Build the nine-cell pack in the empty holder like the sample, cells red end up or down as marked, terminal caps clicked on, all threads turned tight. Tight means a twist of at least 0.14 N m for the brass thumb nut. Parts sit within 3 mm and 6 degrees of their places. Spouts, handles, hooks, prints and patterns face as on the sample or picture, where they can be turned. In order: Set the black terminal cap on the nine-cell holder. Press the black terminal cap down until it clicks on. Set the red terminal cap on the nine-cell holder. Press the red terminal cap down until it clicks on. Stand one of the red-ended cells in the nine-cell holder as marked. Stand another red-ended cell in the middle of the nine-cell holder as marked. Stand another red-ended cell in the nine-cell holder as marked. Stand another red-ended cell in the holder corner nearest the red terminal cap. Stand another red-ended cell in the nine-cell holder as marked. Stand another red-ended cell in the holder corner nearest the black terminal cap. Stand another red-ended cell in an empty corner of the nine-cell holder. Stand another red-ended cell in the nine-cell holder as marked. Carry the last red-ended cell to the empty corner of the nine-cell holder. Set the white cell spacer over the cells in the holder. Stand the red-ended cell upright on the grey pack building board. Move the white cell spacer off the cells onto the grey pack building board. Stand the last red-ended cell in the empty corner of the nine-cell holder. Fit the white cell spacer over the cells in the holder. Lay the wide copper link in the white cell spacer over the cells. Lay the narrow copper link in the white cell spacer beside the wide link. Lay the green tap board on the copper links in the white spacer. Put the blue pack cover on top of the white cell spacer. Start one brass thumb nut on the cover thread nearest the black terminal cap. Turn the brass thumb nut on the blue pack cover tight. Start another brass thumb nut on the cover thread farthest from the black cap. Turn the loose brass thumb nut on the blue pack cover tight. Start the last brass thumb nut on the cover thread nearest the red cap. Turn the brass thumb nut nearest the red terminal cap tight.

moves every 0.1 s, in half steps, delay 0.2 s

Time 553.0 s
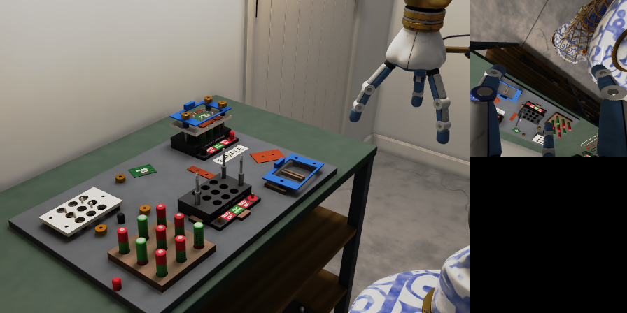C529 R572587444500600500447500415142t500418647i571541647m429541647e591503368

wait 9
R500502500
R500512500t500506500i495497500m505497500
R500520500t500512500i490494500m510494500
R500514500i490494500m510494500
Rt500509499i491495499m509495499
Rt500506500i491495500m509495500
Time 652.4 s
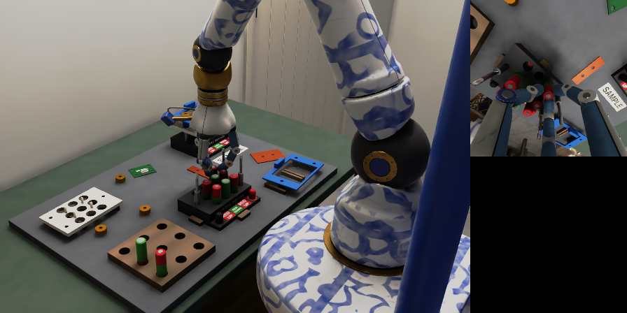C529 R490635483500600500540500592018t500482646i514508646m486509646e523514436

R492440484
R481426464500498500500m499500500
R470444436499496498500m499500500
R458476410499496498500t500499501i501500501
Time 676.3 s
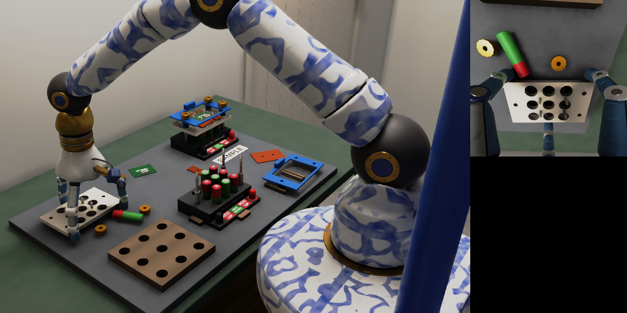C529 R429647457500600500409500459122t500432647i560535647m440535647e495539442

Rt500501500i496498500m504498500
Rt500502500i496498500m499500500
Rt500503500i496498500m499500500
Rt500504500i496498500
Ri496497500
Rt500503500i495497500
hold
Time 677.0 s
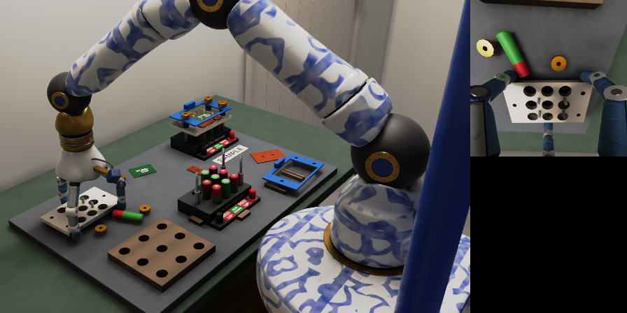C529 R429647457500600500409500459115t500436647i556532646m440534646e495539442

Rt500502500i495498500
Ri494498500
Rt500502500m502500500
Ri494498501
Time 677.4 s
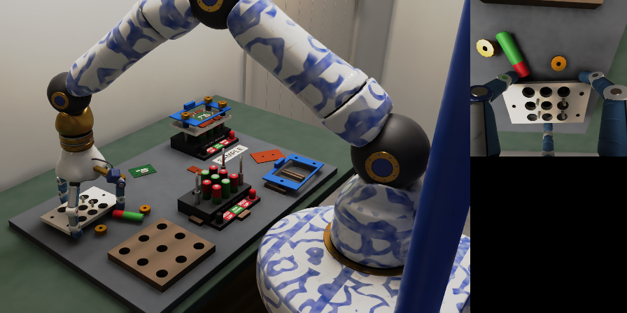C529 R429647457500600500409500459113t500438647i554530646m439534646e495539442

Rt500502500i494498501
hold
Ri495498500m503500501
Rt500501500
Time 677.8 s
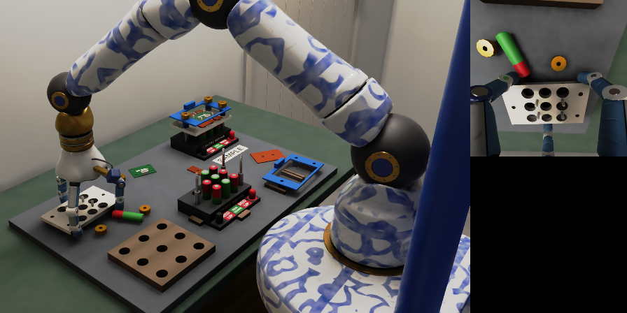C529 R429647457500600500409500459111t500440647i551529647m437534646e495539442

hold
Rt500496500i495498500m503500501
Rt500496500
Rm503500501
Ri495499500m503500501
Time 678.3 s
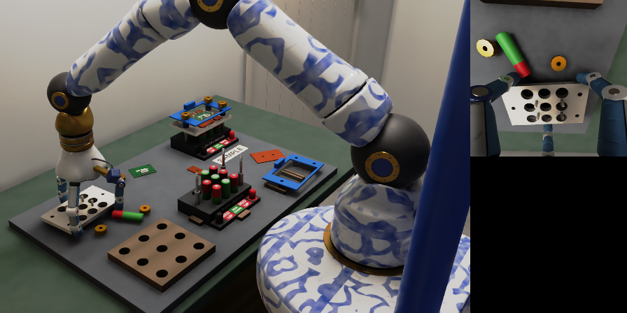C529 R429647457500600500409500459111t500439647i551528646m436535646e495539442

Ri495499500m503500501
Rm503500501
Ri495498500m503500501
Rt500499500m503500501
Ri495498500m503500501
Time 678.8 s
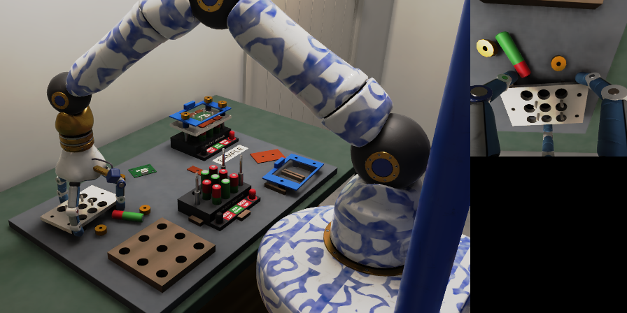C529 R429647457500600500409500459113t500437647i550527646m435536646e495539442

Rt500504500i493498500m509497502
Rt500510500i486494499m516492503
Rt500515500i480490498m523488503
Rm522489503
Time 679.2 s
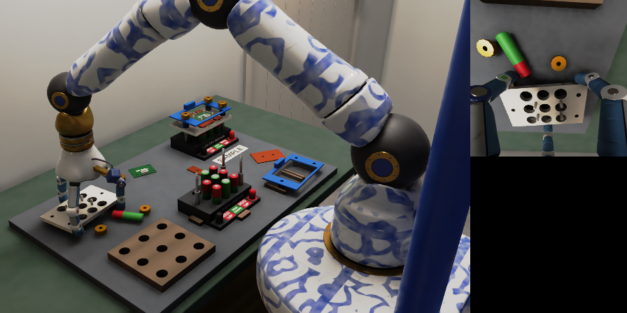C529 R429647457500600500409500459112t500437647i548526646m435536646e495539442

Rt500508500i480493498m523491502
Ri480495498m523492502
hold
hold
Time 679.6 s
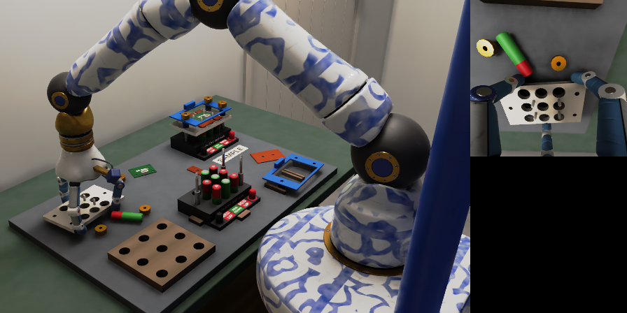C529 R429647457500600500409500459099t500449647i547521646m437531647e495539442

Ri480496498m524492502
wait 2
R500494500i480497498
R500486500
R503472501498502501500
R507456503500508500500
R519432507500526500500i479497498
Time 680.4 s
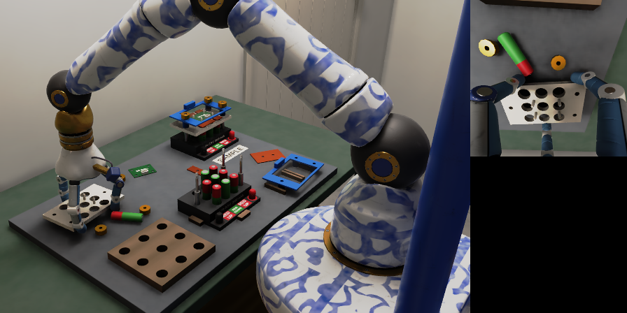C529 R429645457500600500409500459099t500449647i546521646m437531647e495538442

R531416511500548500500
R547424517500572500500i479498498
R557444522499590498500
R560464523499596498500m523492502
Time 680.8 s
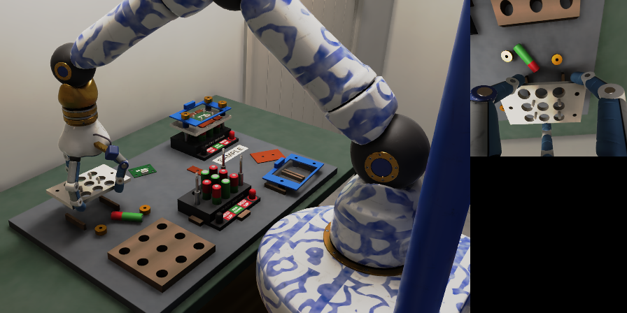C529 R433632459500600500403500478099t500449647i546521646m437531647e502530439

R562478522501596497500
R562488522501596497500
R563494523501596497500
R563496523502596499500
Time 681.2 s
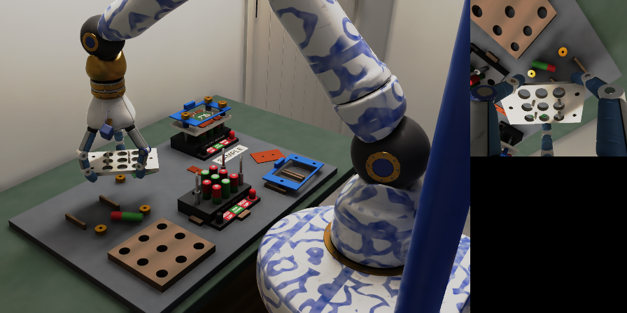C529 R446623463500600500411500546099t500449647i546521647m437531647e511520435

R560496523500596500500
R560496523499596498500
R560496523501596497500m524493502
R562496522501596497500i479498498
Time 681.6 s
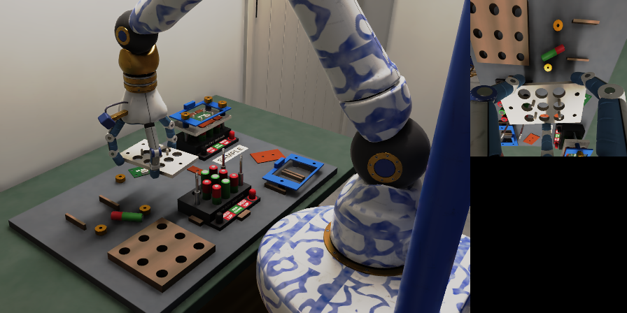C529 R461622469499600500474500597099t500449647i546521647m437531647e519514430

R562496522500596500500
R562498522502596499500i479499497
R562498522501596497500
R558500519499590498500
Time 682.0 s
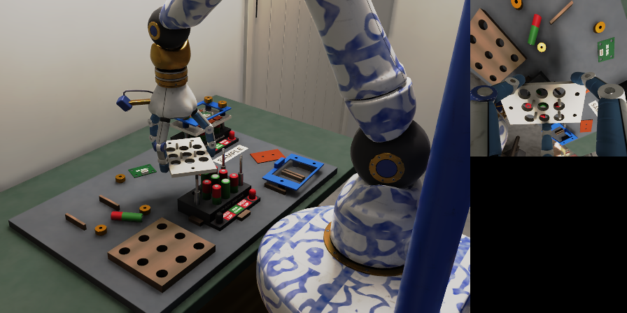C529 R475621474499600500546501589099t500449647i546521647m437532647e524511428

R551504519499580498500
R536504515501558497500
R519504507502532499500
R511504502502516499500
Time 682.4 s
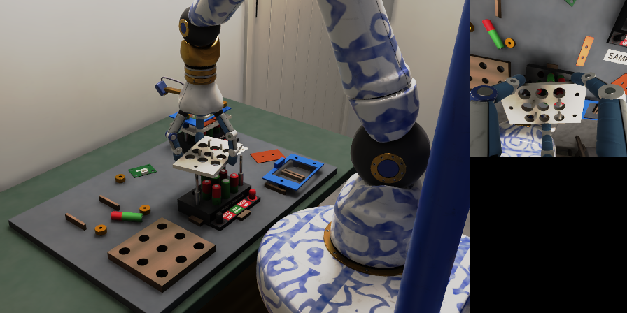C529 R486622478499600499587501549099t500449647i546522646m437532647e527510427

R508502502499510498500
R504502502500506500500
hold
hold
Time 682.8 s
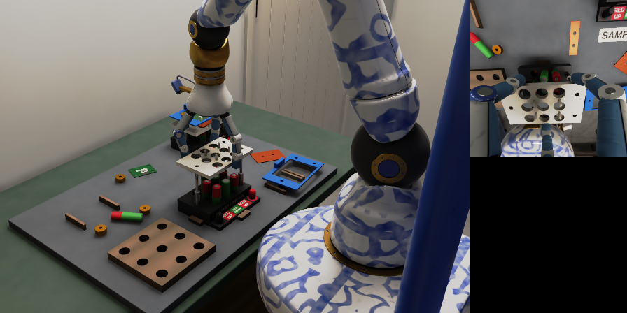C529 R489623479500600500595500532099t500449647i546522646m437532647e527510427

hold
Rm525493502
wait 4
R500500500
R498504501497498499500
R498508501
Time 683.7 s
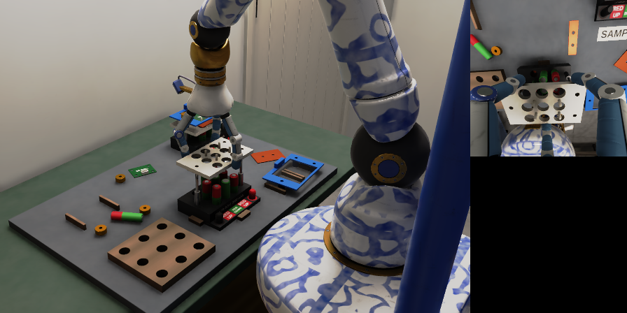C529 R489623479500600500595500531099t500449647i546522646m437532647e527510427

R498508501m525494502
R500506500
R502508499
R502510499t500503500
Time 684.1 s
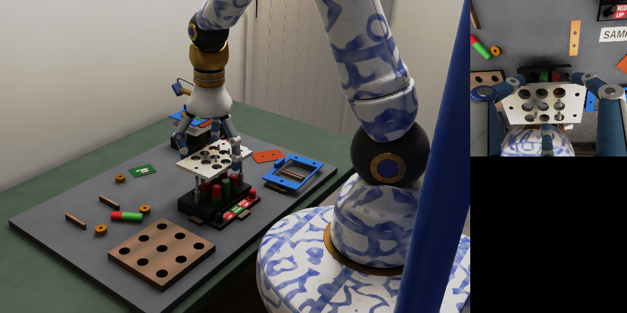C529 R489624479500600499595500532099t500450647i546522646m437532647e526511428

R500510500
R500510500i478499498
R500510500
R500510500
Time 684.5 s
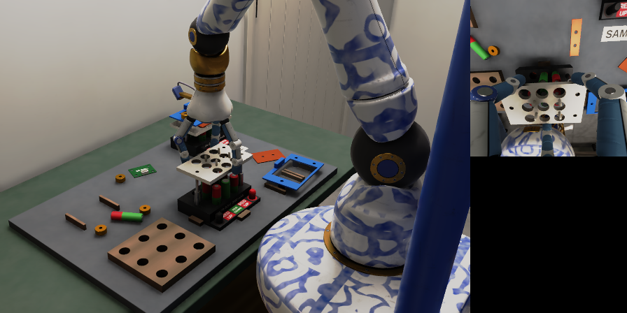C529 R489626479500600499595500532099t500450647i546522646m437533647e525511429

R500510500i478498497
R500512500m525493502
R500512500
R500510500
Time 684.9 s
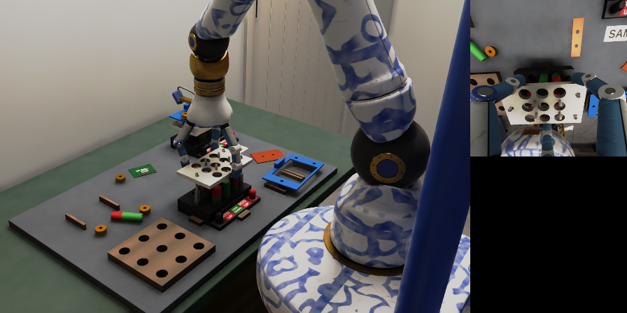C529 R489629479500600499595500532099t500450647i546523647m437533647e523512429

R500510500
R502510499
R502510499
R500510500
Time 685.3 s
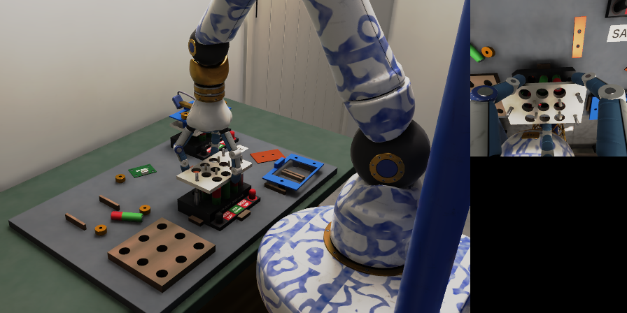C529 R489632479500600499595500532099t500450647i546522647m437533647e521513431

R500510500
R500510500i478499497
R500510500
R500508500
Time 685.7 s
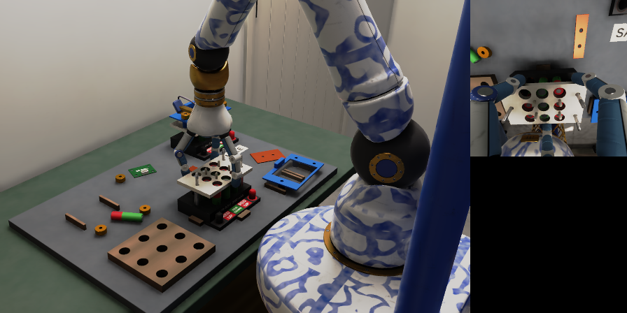C529 R489634479500600499595500532099t500450647i546522647m437533647e520514431

hold
hold
Rt500502500i485497499m517494502
Rt500501500i495500500m505499501
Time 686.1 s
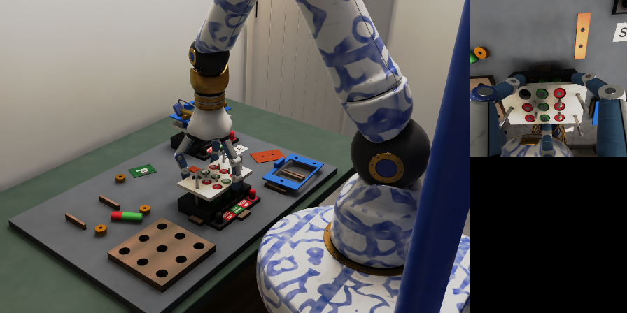C529 R489636479500600499595500532099t500450647i546523646m437533647e519514432

Rt500499500i501500500m499500500
Rt500498500i501501500m499501500
Rt500497500i501501500m499501500
Rt500497500i501502500m499501500
Rt500491500i506506500m496504501
Rt500484500i515513500m494506501
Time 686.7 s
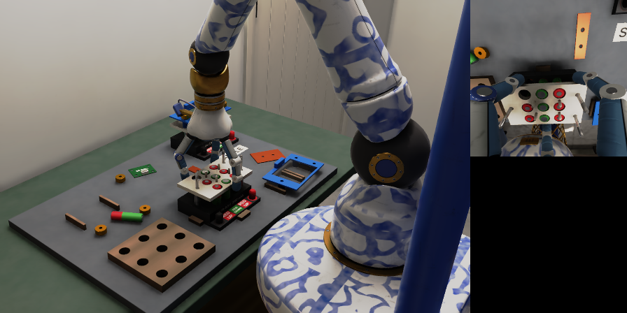C529 R489636479500600499595500532104t500447647i548523646m434534646e519514432

Rt500483499i519516498m496506500
Ri511509499
Ri502502500
hold
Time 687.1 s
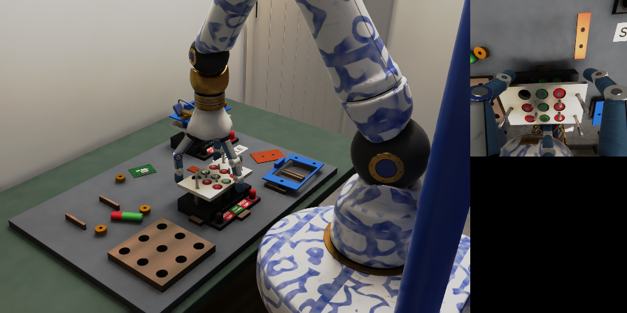C529 R489636479500600499595500532133t500431647i563536646m429540647e519514432

Rm501500500
R500498500m502499500
R500494500m504498500
R500486500m504498500
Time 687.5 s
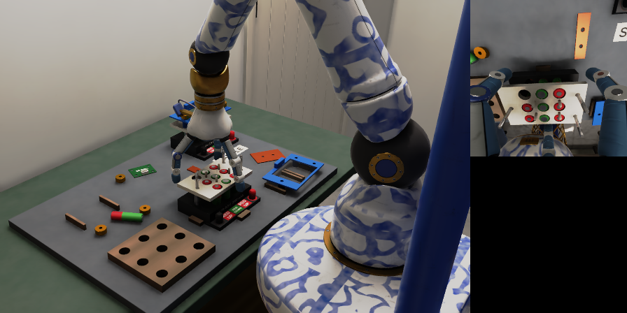C529 R489636479500600499595500532134t500428646i563536647m430540647e520514432

R500476500m504498500
R500468500m503498500
R500464500m504498500
R501472502
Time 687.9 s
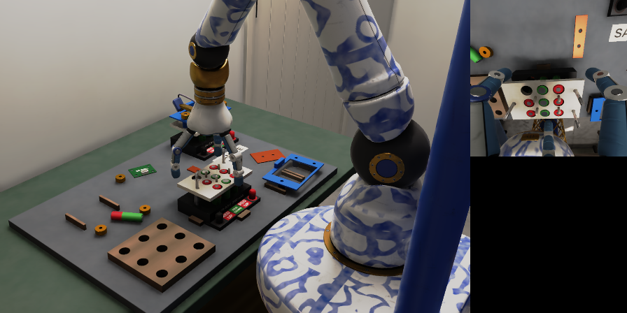C529 R489631479500600499595500532130t500428646i563536647m435537647e522513430

R500482500
R500488500
R500492500
hold
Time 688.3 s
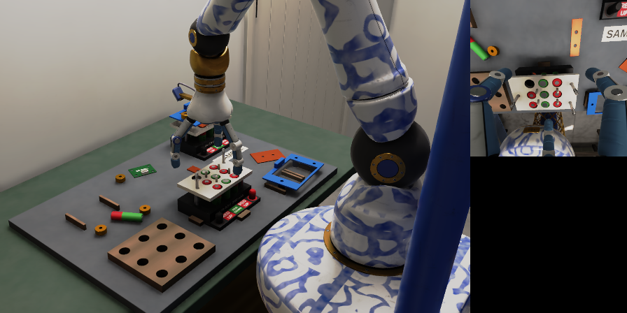C529 R489626479500600499595500532128t500428646i563536647m438536647e525511429

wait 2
Rt500499500m499501500
Rt500496501i503501500m497502500
Rt500493501i506503500m494504500
Rt500492500i507504500m493504500
Rt500494500i506504500m494503500
Ri503502500
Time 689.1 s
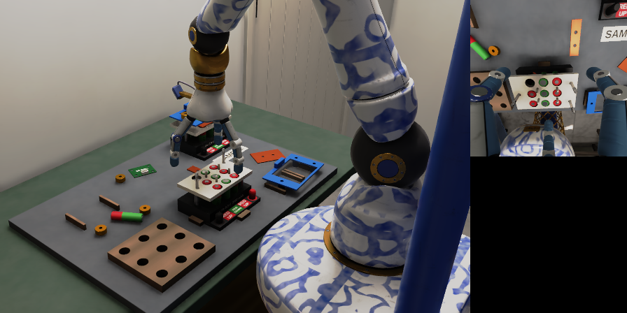C529 R489626479500600499595500532135t500424647i565537647m435538647e525511428

hold
hold
R497498499500496500500t500501500i499500500m501500500
R480498491500482500500t500506500i494497500m505497500
R460500483501462502500t500512500i490494500m510494500
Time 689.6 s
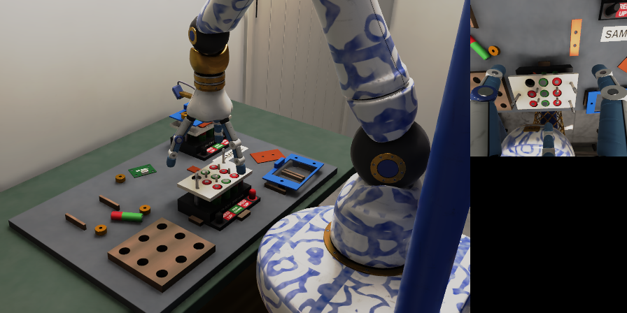C529 R489626479500600499595500533142t500418647i571541647m429541647e525511428

R432500473501434502500i490494500m510494500
R409498464500412500500t500509499i491494499m509495499
R398498457500402500500t500506499i490494499m509495499
R394498455499398503500t500505500i490494500m509495500
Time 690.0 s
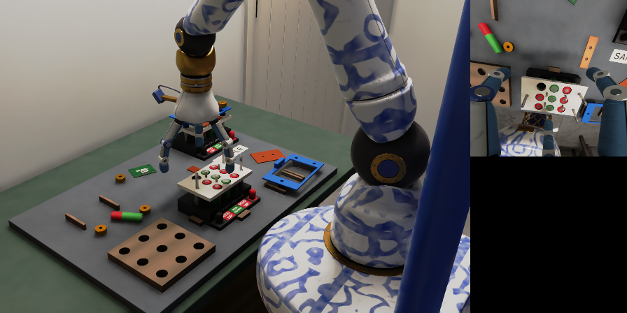C529 R478625475500600499576500565124t500430647i561535647m439535647e520513428

R394504455499396503500t500505500i489494500m510494500
R398516457499398503500t500507500i488494500m511494500
R410542461499412503500t500508500i489494500m510494500
R428562470499430503500t500509500i489494500m510494500
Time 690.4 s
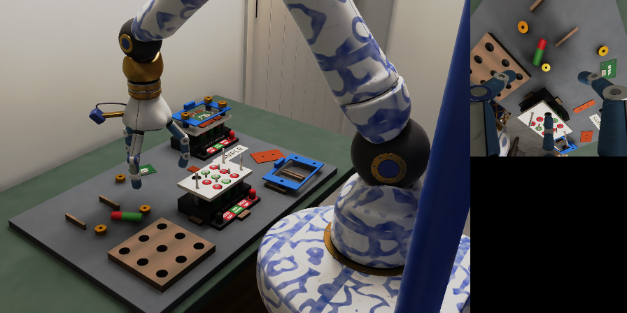C529 R454626465501600500507500600103t500436647i549528646m450529647e510519430

R456556483499458503500t500508500i489494500m511494500
R484540494501484502500t500508500i490494500m510494500
R497524499501496502500t500508500i490494500m510494500
R500514500t500510500i490494500m510494500
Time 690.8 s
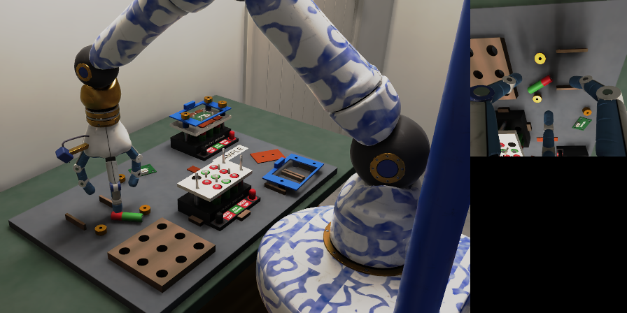C529 R441636459501600500465501594080t500445647i538522646m460523647e502527432

R500508500498500501500t500512500i490494500m510494500
Rt500512500i496498500m504498500
Rt500512500i496498500m504497500
R501500502t500512500m503498500
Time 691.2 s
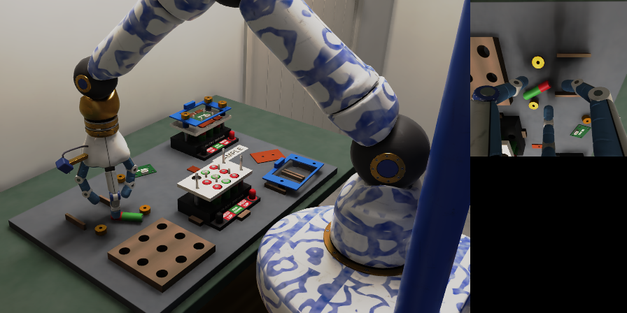C529 R441640459500600500463500593055t500457647i526515647m472516647e500528433

Rt500502499i496498499m504498499
Rt500505498i491494497m511494497
R500502500t500504500i500499500m501500500
R499512498500496500500t500506499i497498499m504498499
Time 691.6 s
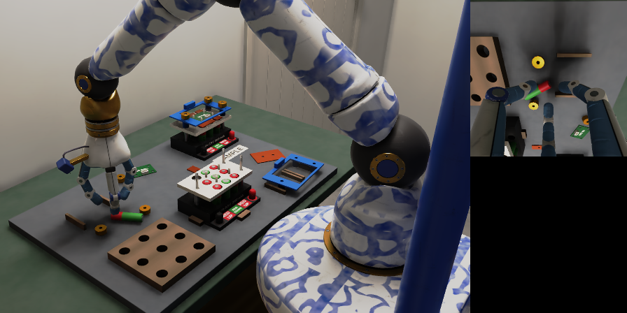C529 R441640459500600500463500593040t500470647i523513646m476513647e500528433

R499522498500492500500t500499501i504503502m496502502
R499526498502492499500t500499500i501501500m499500500
R500526500t500500501i503502501m497502501
R500522500
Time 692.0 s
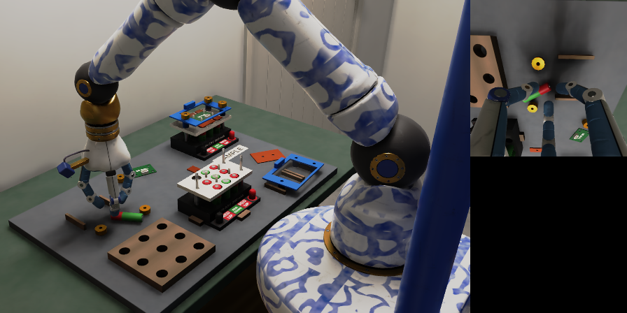C529 R441644459500600500460500592033t500473646i520512646m480512646e499530433

R500516500
hold
hold
hold
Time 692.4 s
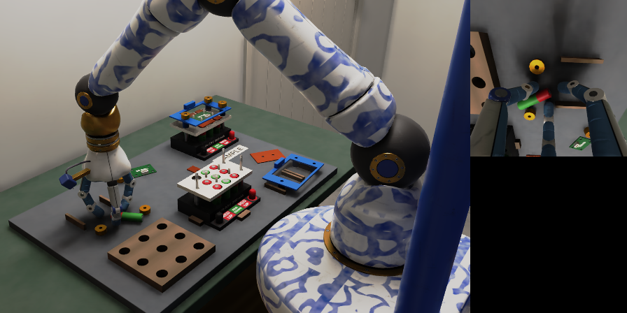C529 R441648459501600500459500591036t500473647i522513646m478513646e497532434

hold
Rt500506500i496497500m505497500
Rt500511500i491495500m509494500
Rt500512500i490494500m510494500
Rt500502499i498499499m502498499
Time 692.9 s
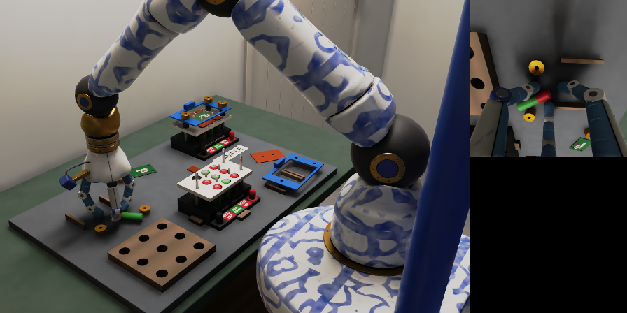C529 R441648459500600500459500591028t500478647i519511647m481511647e497532434

Rt500504498i494497497m506496497
Rt500507496i492495495m510494494
Rt500509496i491495495
Rm509493496
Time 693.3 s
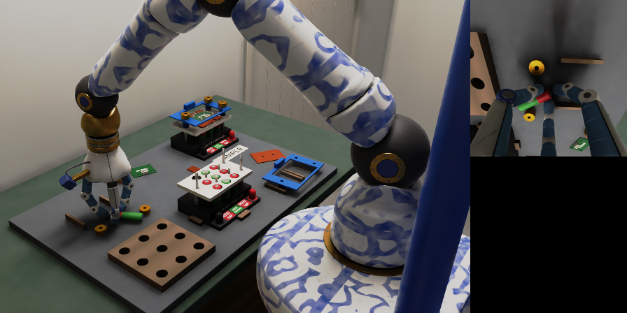C529 R441648459500600500459500591018t500483646i513508645m485509646e497532434

Ri496498499m507492496
Rt500505498i500500501m504493497
Rm504493497
Ri499499499
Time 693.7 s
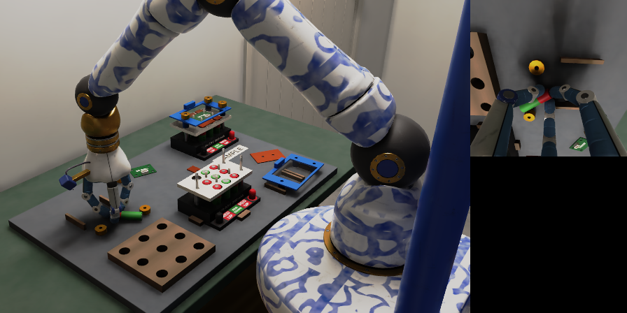C529 R441648459500600500459500591013t500484646i510506644m487510646e497532434

Rm504493497
R500492500
R500478500
R500466500
